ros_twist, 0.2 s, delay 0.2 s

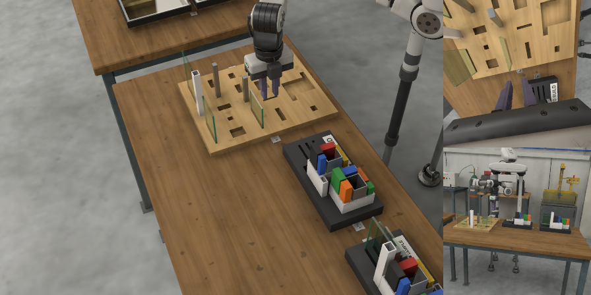R 690 -74 141, 0 1 -100, -99 13 0, 20. Base. Camera 1192 811 1071, -25 -62 -74, -89 45 -8

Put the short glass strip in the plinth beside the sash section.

twist: {linear: {x: 0.010, y: -0.065, z: -0.079}, angular: {x: -0.02, y: 0.00, z: 0.00}}
gripper: {position: 0.020}
cmd_vel: {linear: {x: 0.000, y: 0.000}, angular: {z: 0.00}}
